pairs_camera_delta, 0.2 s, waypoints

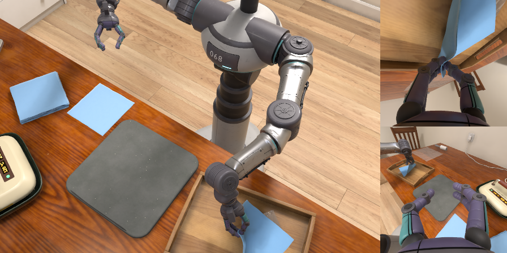R -212 -215 997, 12 96 -25, -98 8 -20, 26, tips 0 -19 96, 8 18 97, -8 18 97. L 123 263 942, 29 84 45, 95 -21 -22, 0, tips 0 6 97, 8 -2 99, -8 -3 98. Camera 1011, -1 -57 -82

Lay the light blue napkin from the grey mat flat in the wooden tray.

R: position x=+0 y=+0 z=+0 grip=+1 index index_x=+0 index_y=+0 index_z=+0 middle middle_x=+0 middle_y=+0 middle_z=+0 | L: position x=-17 y=+7 z=+15 rotation rx=-0.5 ry=+2.1 rz=+1.7 grip=+1 thumb thumb_x=+0 thumb_y=-5 thumb_z=-2 index index_x=+0 index_y=+5 index_z=-2 middle middle_x=+0 middle_y=+3 middle_z=-2
